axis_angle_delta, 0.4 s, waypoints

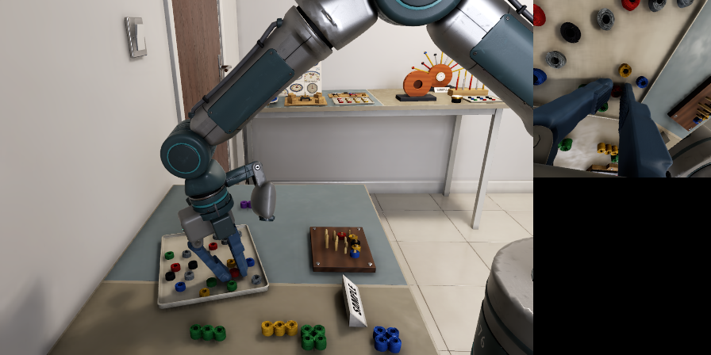R 600 -14 18, -22 -13 -97, -82 -52 25, 16. Base. Camera 426 544 432, 19 -91 -38, -98 -19 -3

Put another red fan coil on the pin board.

position: -3.6 -2.7 3.8; rotation: 0.00 -0.07 -1.00 0.5; gripper: 1.2
base: 0.0 0.0 0.0
